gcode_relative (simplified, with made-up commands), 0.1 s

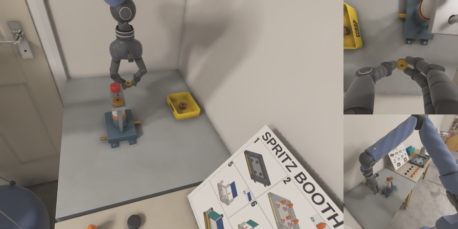R 670 -448 105, 1 0 -100, -77 64 -1, 16, tips 0 -20 176, 15 20 178, -15 18 178. Base. Camera 168 -924 578, 65 35 -68, 54 -84 8

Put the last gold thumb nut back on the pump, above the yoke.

G91 G1 X-10.2 Y-4.1 Z20.8 A0.0 B0.0 C0.0 S1.9
